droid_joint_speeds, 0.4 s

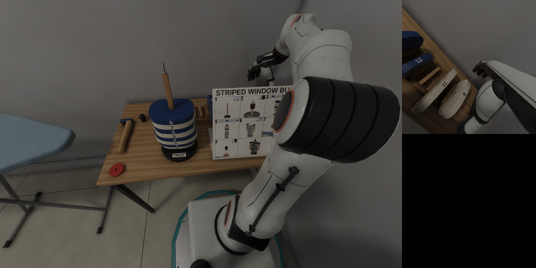R joints 27 6 87 -7 63 -58, 609 -245 154, -7 -21 -97, 99 9 -9, 136, tips 21 -40 161, 30 172 160, 6 173 161, -18 173 156, -41 168 129. Torso joints 195. Base. Camera 17 146 538, 64 -8 -76, -13 -99 0

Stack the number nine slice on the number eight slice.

[-0.02, 0.06, 0.32, 0.15, -0.44, 0.08, 0.00, 0.000, 0.000, 0.000, 0.000, 0.000, 0.000, 0.000, 0.000, 0.000, 0.000, 0.000, 0.000, 0.000, 0.000, 0.000, 0.000, 0.000, 0.000, 0.000]
